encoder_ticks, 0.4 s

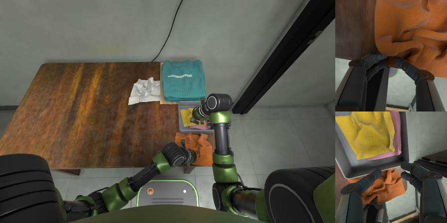R joints -3 -2 120 26 -106 105, 451 -188 126, 10 -25 -96, -8 -97 24, 40, tips 0 -29 145, 12 28 146, -12 28 147. L joints -55 -13 110 16 -62 146, 277 -85 18, 7 4 -100, 11 -99 -3, 15, tips 0 16 145, 12 -15 147, -12 -16 147. Torso joints 621. Base. Head 0 60. Camera 98 0 859, 50 0 -87, 0 -100 0
2008,2021,3409,2343,843,3240,40,0,-29,145,12,28,146,-12,28,147,1424,1905,3295,2234,1341,3713,15,0,16,145,12,-15,147,-12,-16,147,621,0,0,2048,2048,2732

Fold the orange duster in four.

2009,2021,3409,2343,842,3240,40,0,-29,145,12,28,146,-12,28,147,1414,1917,3283,2227,1342,3724,1,0,9,146,12,-6,147,-12,-8,147,620,0,0,2048,2049,2732
